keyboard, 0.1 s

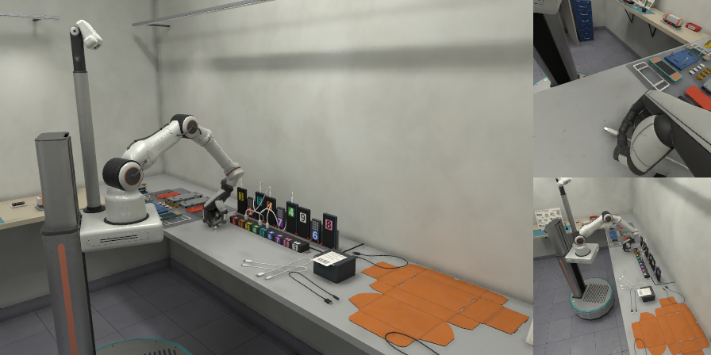R -253 754 2034, 18 92 -36, -92 28 26, 0, tips 24 57 155, 27 76 157, 9 61 96, -14 57 86, -30 57 77. Base. Camera 1538, 0 24 97, 100 1 0

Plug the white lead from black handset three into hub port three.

> r6 middle 0 0 -1 ring 0 0 -1 little 0 0 -1
